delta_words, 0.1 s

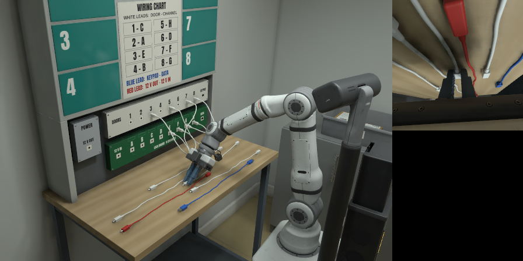R -14 758 1212, -49 75 -45, 68 0 -73, 11. Base. Camera 774, 1 41 91, 100 -2 0

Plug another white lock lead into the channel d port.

R right 2 up 10 near 2 cw 1 close 11 B500500500
